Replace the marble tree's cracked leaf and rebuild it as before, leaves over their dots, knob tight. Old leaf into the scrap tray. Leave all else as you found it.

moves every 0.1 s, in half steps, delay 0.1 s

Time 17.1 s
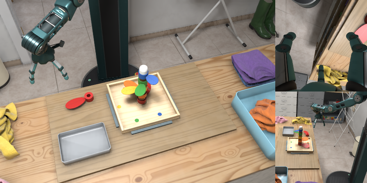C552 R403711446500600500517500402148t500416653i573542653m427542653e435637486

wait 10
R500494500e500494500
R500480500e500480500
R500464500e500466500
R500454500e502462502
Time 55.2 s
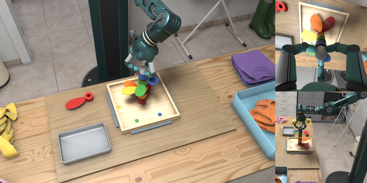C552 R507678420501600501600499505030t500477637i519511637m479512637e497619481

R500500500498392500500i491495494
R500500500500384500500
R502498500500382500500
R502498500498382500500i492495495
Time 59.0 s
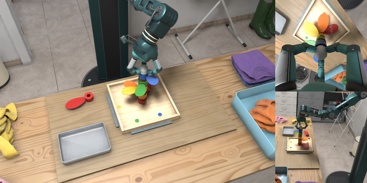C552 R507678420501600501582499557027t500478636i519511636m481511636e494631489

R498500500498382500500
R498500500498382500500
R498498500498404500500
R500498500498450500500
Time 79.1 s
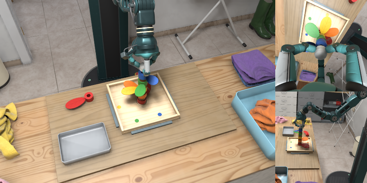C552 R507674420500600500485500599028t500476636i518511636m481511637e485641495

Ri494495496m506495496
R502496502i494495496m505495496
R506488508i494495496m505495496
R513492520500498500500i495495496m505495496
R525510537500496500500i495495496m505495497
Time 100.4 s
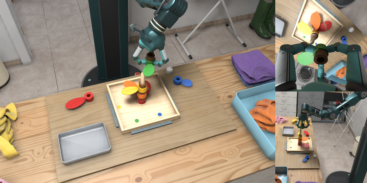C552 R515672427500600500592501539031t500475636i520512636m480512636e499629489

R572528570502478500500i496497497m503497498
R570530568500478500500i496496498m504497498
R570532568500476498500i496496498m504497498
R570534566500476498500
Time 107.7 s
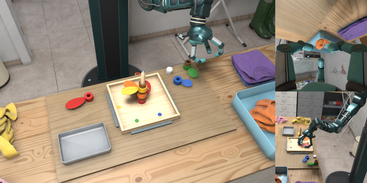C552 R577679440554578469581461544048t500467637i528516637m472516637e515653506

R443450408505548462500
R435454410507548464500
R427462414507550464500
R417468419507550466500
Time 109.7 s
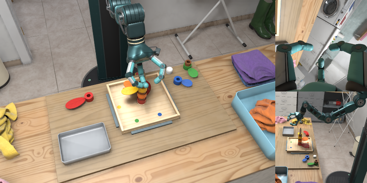C552 R506664387525554420507416446048t500467637i528516637m472516637e481648482

R386542504521548477500
R390548510523548477500
R395552521525546479500
R401556529527546479500
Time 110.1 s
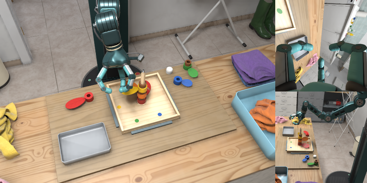C552 R481673388507564423471428437048t500467637i528516637m472516637e470650482

R407564537529544479500
R413568543529542479500
R422572551531540481500
R432578560533540481500
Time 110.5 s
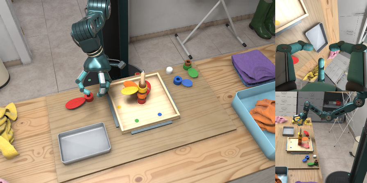C552 R460687396495578438440448439048t500467637i528516637m472516637e460652484

R444580566537536483500
R456582571539532483500
R474582573539524485500
R488578572536518487500
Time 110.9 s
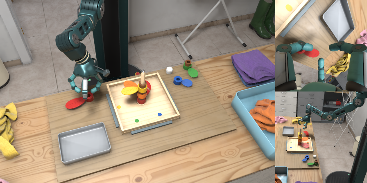C552 R448705411493593463419473448048t500467637i528516637m472516637e452654487

R498560558528510491500
R503538538520504495500
R503518518
R502504504
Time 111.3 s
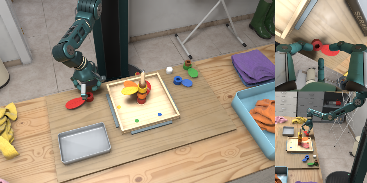C552 R446719424497599485413490452048t500467637i528516637m472516637e450654488

R502500500500500500500
hold
R500500500
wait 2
R500510500
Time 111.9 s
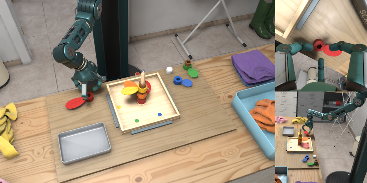C552 R447719425498599486413491452048t500467637i528516637m472516637e450654488

R500522502
R498536502500502500500
R498544500
R500540500
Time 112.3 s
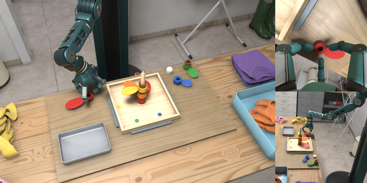C552 R446725425498599486412491452048t500467637i528516637m472516637e450653487

R500530500
R500516500
hold
hold
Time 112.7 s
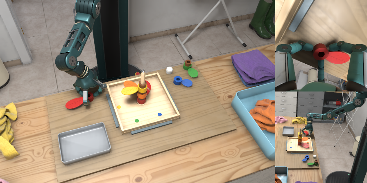C552 R446731425497599486412491452048t500467637i528516637m472516637e449651485

Rt500503499i498499500m502499499
Rt500505499i496498500m504498499
Ri496497500
Rt500504500i496497500m504497500
Rt500505500i496497500m504498500
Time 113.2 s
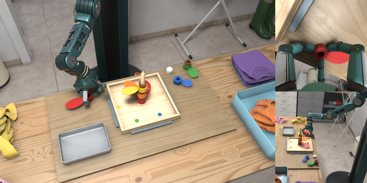C552 R446731425498599486412491453040t500472636i524514637m475514636e449651485

Ri496497500m504498500
Rt500503500i496497500m504498500
Rt500499499i498499499m502499499
Rt500501498i496498497m504498497
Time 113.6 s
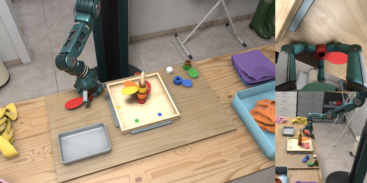C552 R446731425498599486412491453033t500475637i522512637m478512637e449651485

Rt500504497i493496495m506496496
R500498500
R500484500
R500470498
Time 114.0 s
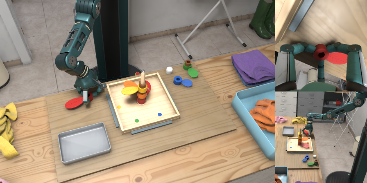C552 R446730425498599486412491453032t500475636i521512636m479512636e449651485

R498472490494496502500
R495480478486490506500
R489482462474474509500m506496497
R486480446465458515500
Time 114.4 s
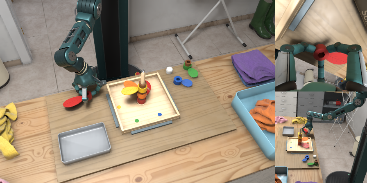C552 R445725421496598478416485448032t500475636i521512636m479512636e450653487

R486478440459442523500
R490476438457430527500
R498478446461422529500t500502499i497497499m503497498
R503478456465418531500m503497498
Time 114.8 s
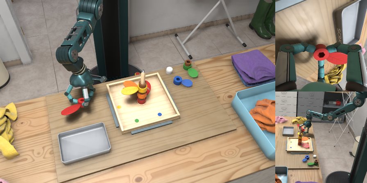C552 R443720407498586449451454426032t500475636i521512636m479512636e451654488

R507484470473416533500m503497498
R511488480479416533500i496497498m504497498
R512492490485416534500t500503498i495496497m505496497
R510498502491414536500t500504498i494496496m505496496
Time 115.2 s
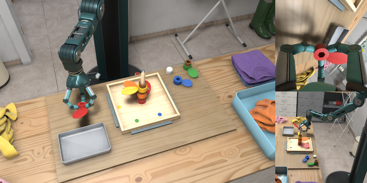C552 R445716401516576437514435425032t500475636i521512636m479512636e453655488

R506506514499414538500i494496496m505496496
R501510522505416538500i495496497m505496497
R495514532511416538500i495496497m505496497
R487516538517416539500i495496497m505496497
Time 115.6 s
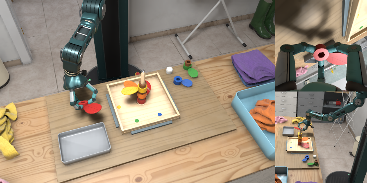C552 R446717405531583453571447454032t500475636i521512636m479512635e454656488

R477516545523418541500i495496497m505496497
R468516549527422541500i495496497m505496497
R462516551531428537500i495496497m505496497
R458514551533434533500i495496497m505496497
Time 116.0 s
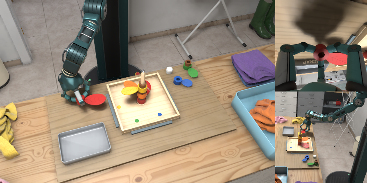C552 R440721416522597486597477500032t500475636i521512636m479512635e456656488

R465510543529448527500i495495497m505496497
R473512535525462519500i495495497m505495497
R485520524516480511500i495495497m505495497
R496526510506494504500i495495497m505495497
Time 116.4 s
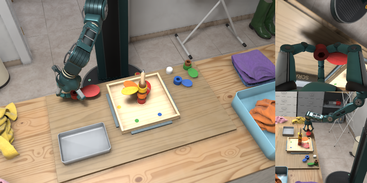C552 R432724425505599512594491532032t500475636i521512636m479512635e457656488

R500530504t500502499i497497499m502497499
R500528500i498497499m502497499
R500516500i497497499m502497499
Ri497496498m503496498
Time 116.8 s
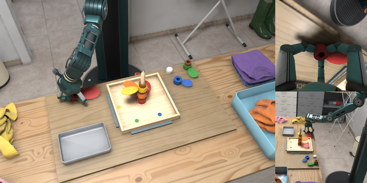C552 R432731426504599514594491532032t500475636i521512636m479512636e457655487

R500500500i497496498m503496498
Ri497496498m503496498
Ri498497499m502497499
Rt500501500i499499500m501499500
Rt500499500i501500500m499500500
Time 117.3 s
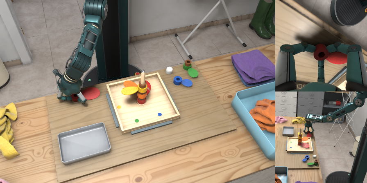C552 R432731426504599513594492532033t500475636i521512636m479512636e457655487

Rt500498500i501501500m499501500
Rt500498500i502501500m498501500
Rt500497500i502501500m498501500
Rt500495500i505503499m495503499
Rt500495501i505503500m495503500
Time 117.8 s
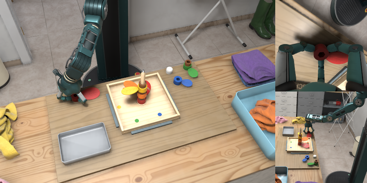C552 R432731426504599513594492532038t500472636i524514637m476514636e457655487

hold
Rm498501501
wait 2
R500496498
R500480498
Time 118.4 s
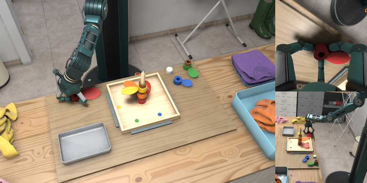C552 R432731426504599513594491532048t500467637i528516637m472516637e457655487

R500462500
R502456502
R502462502
R500478502
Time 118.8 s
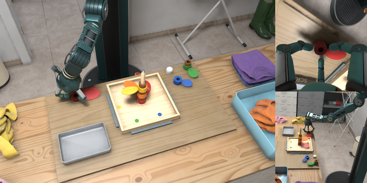C552 R432724426504599513594492532048t500467637i528516637m472516637e457656489

hold
hold
hold
R512484500496494500500t500503500i498499500m502499500
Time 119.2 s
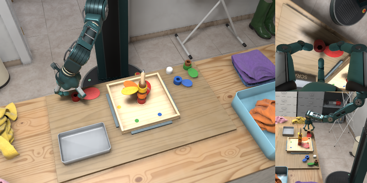C552 R432721426504599513594491532048t500467637i528516637m472516637e457657489

R528468503492486502500t500508500i493496500m507496500
R546464508488480502500t500511500i490494500m510494500
R560464512484474501500t500511500i489494500m511494500
R564466512482470501500t500511499i490494499m510494499
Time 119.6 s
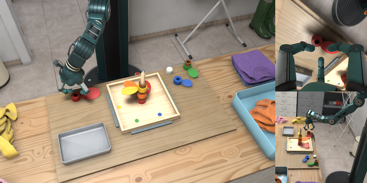C552 R438716426503600508591494541035t500475637i523513637m477513637e460662494

R564470510480470499500t500503497i494497496m506497496
R564472510480470497500t500498500i498499500m502499500
R562474510482470497500t500501501i498499501m502499501
R562476508482470497500
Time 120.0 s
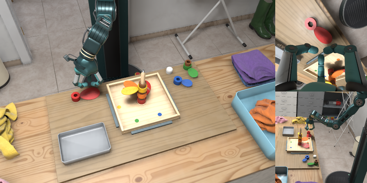C552 R452709428502600493579502561016t500482635i514508635m486508635e466671506

R562478506482468495500t500502500i499500500m501500500
R564480508482468493500t500507495i490494493m510494493
R564480508482468491500t500502500i499500500m501500500
R562480506484470491500
